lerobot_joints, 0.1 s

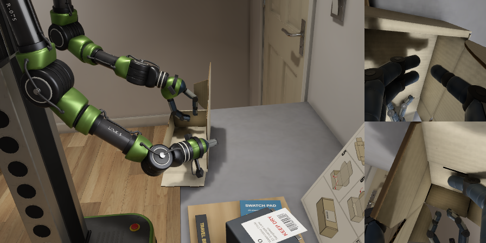R joints 10 -2 56 -62 49 -83, 492 -98 819, 34 81 -47, -90 14 -41, 66, tips 0 -20 147, 12 37 147, -12 90 139. L joints -33 -18 95 -68 -26 -95, 454 57 861, 47 -15 -87, 88 2 47, 14, tips 0 16 146, 12 -15 147, -12 -15 147. Torso joints 763. Base. Camera 454 -1041 1423, -3 88 -47, 100 -2 -9
{"right_j1.pos": 10.1, "right_j2.pos": -2.2, "right_j3.pos": 55.9, "right_j4.pos": -62.1, "right_j5.pos": 49.2, "right_j6.pos": -82.5, "right_grip.pos": 53, "right_thumb_x.pos": 0.0, "right_thumb_y.pos": -19.9, "right_thumb_z.pos": 146.8, "right_index_x.pos": 11.5, "right_index_y.pos": 37.1, "right_index_z.pos": 146.7, "right_middle_x.pos": -11.5, "right_middle_y.pos": 90.0, "right_middle_z.pos": 139.3, "left_j1.pos": -32.5, "left_j2.pos": -17.9, "left_j3.pos": 94.7, "left_j4.pos": -68.2, "left_j5.pos": -26.4, "left_j6.pos": -95.1, "left_grip.pos": 11, "left_thumb_x.pos": 0.0, "left_thumb_y.pos": 15.7, "left_thumb_z.pos": 145.7, "left_index_x.pos": 11.5, "left_index_y.pos": -15.1, "left_index_z.pos": 146.9, "left_middle_x.pos": -11.5, "left_middle_y.pos": -15.0, "left_middle_z.pos": 146.5, "t1.pos": 763.4, "forward.pos": 0.0, "left.pos": 0.0, "turn_left.pos": 0.0}

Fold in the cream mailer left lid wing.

{"right_j1.pos": 10.0, "right_j2.pos": -2.1, "right_j3.pos": 54.1, "right_j4.pos": -59.9, "right_j5.pos": 50.7, "right_j6.pos": -86.8, "right_grip.pos": 56, "right_thumb_x.pos": 0.0, "right_thumb_y.pos": -19.7, "right_thumb_z.pos": 146.2, "right_index_x.pos": 11.5, "right_index_y.pos": 39.7, "right_index_z.pos": 147.4, "right_middle_x.pos": -11.5, "right_middle_y.pos": 97.8, "right_middle_z.pos": 133.5, "left_j1.pos": -30.7, "left_j2.pos": -13.4, "left_j3.pos": 83.9, "left_j4.pos": -81.5, "left_j5.pos": -22.8, "left_j6.pos": -81.5, "left_grip.pos": 11, "left_thumb_x.pos": 0.0, "left_thumb_y.pos": 15.4, "left_thumb_z.pos": 145.2, "left_index_x.pos": 11.5, "left_index_y.pos": -14.5, "left_index_z.pos": 146.4, "left_middle_x.pos": -11.5, "left_middle_y.pos": -15.2, "left_middle_z.pos": 146.1, "t1.pos": 762.8, "forward.pos": -0.2, "left.pos": 0.0, "turn_left.pos": 0.0}
